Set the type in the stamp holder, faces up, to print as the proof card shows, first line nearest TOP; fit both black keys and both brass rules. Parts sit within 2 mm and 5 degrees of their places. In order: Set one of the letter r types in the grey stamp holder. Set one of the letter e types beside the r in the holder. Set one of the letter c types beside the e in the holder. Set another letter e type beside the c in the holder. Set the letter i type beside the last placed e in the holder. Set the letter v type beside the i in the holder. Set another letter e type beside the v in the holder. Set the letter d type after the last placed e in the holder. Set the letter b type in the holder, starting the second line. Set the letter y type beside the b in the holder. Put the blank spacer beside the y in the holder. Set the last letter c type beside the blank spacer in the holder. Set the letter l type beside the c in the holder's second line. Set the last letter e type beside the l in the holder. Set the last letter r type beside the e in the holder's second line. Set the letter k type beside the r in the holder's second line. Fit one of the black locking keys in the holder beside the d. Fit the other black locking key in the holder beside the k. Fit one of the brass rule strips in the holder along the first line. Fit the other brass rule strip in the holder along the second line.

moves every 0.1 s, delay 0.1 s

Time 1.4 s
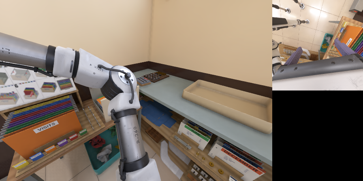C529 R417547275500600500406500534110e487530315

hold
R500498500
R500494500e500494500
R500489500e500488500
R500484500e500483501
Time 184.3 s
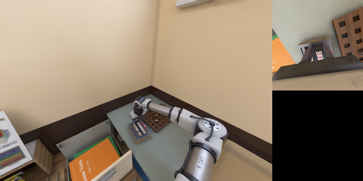C529 R500646380490598517588501547035e572579308

hold
hold
hold
R500492500
R501484501
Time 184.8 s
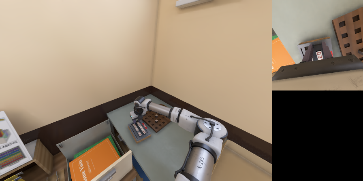C529 R500646380490598517588501547031e572579308

R507479503
R516479507500500500509
R531487513499499500500
R542496518498498499500
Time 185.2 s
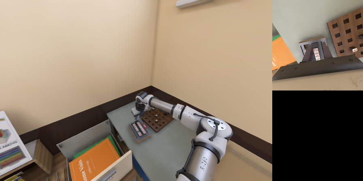C529 R505637382490598517588501548032e573575307

R548502520497497498500
R549504520496496497500
R549504520495495496500
R548503520495495496500
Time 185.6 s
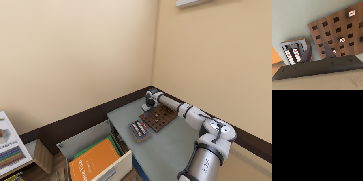C529 R525638391492599511585501552040e574576305

R548503520495495496500
R548503519495495496500
R548504519495495496500
R547504520496496496500
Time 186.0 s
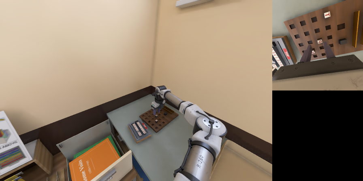C529 R548639401498600502581501559040e569577311

R543506519
R538509517499499498500
R529511513500499499500
R520511509
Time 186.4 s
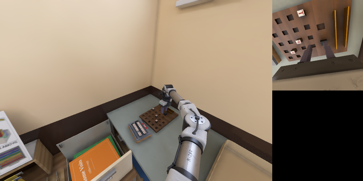C529 R564643408499600500579501561040e561581317

R511507505
hold
hold
hold
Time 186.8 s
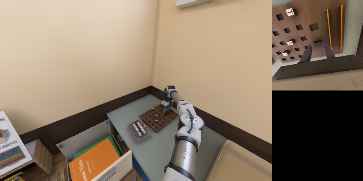C529 R567645409500600500579500561040e560582319

R500504501
R500508501
R500510501
R500508500
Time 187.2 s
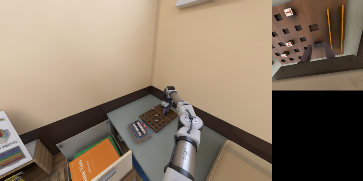C529 R567647409500600500579500561040e559583319

R500505500
R500503500
hold
hold
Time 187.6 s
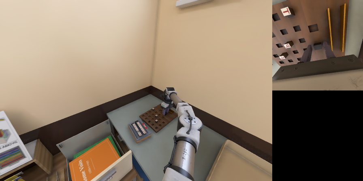C529 R567649409500600500579500561040e559584319

R500500500500500500460
hold
hold
hold
hold
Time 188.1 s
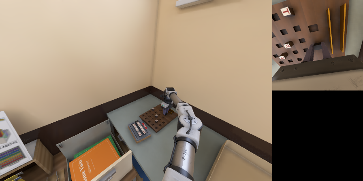C529 R567649409500600500579500561026e559584319

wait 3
R500494500
R499486500
R497475499
R493470497
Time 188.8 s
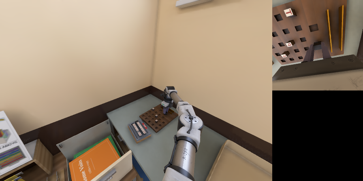C529 R566645409500600500579500561025e559583319

R479473491
R465481484500501500500
R455490480500502500500
R452497479499504501500
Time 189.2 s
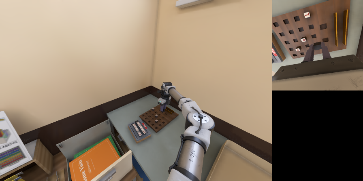C529 R553635403501600501580499560025e566575313

R451501479499504501500
R451501479499505501500
R451501479500505501500
R451501479500505501500
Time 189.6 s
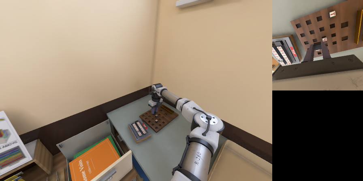C529 R533635394500600500584500554025e568573311

R451501479499505500500e497501503
R451500479499504500500e494500506
R452501479500503501500
R453501479500503501500
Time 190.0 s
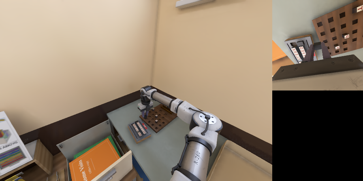C529 R515636386500600500587500550025e567573312

R455502481
R460503483
R469504486
R478504490
